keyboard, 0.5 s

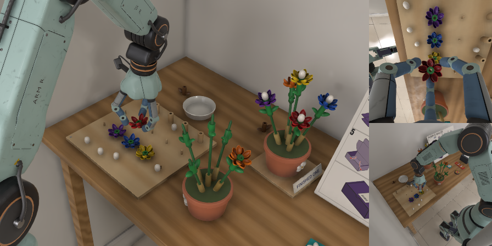R -102 751 911, -12 99 0, 97 12 22, 42, tips 0 -29 146, 25 14 146, -25 14 146. Base. Camera 1658, 1 64 77, 100 -2 0

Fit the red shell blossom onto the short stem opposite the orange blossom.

> d45 r86 s62 i3 e19 l4 x3
